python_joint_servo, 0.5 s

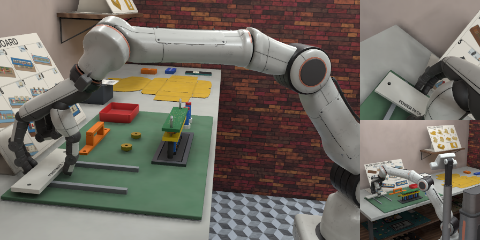R joints -19 31 58 -31 66 5, 785 227 33, 0 0 -100, 100 1 0, 61, tips 21 25 177, 34 107 178, 9 108 178, -14 58 87, -31 57 78. Torso joints 196. Base. Camera 439 895 368, 10 -95 -30, -99 -12 4
arm.servo_j([-0.331, 0.538, 1.018, -0.543, 1.145, 0.083])
arm.gripper.move(0.061)
arm.move_thumb(0.021, 0.025, 0.177)
arm.move_index(0.034, 0.107, 0.178)
arm.move_middle(0.009, 0.108, 0.178)
arm.move_ring(-0.014, 0.058, 0.087)
arm.move_little(-0.031, 0.057, 0.078)
torso.move(0.196)
base.move(0.000, 0.000, 0.000)

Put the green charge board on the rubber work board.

arm.servo_j([-0.318, 0.482, 1.001, -0.551, 1.227, 0.023])
arm.move_index(0.034, 0.108, 0.178)
arm.move_ring(-0.014, 0.058, 0.093)
arm.move_little(-0.029, 0.055, 0.083)
